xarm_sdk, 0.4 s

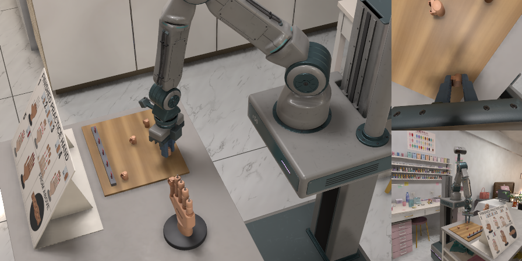R 417 -145 34, 1 0 -100, -84 -55 -1, 20. Base. Camera 796 1143 1470, -24 -66 -71, -93 35 -1
arm.set_servo_cartesian([417.5, -145.3, 34.1, -179.6, -0.2, -56.7])
arm.set_gripper_position(152)
base.move(0.0, 0.0, 0.0)

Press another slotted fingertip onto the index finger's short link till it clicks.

arm.set_servo_cartesian([420.7, -128.4, 110.8, -179.5, -0.2, -56.7])
arm.set_gripper_position(82)
base.move(-0.1, 0.0, 0.0)
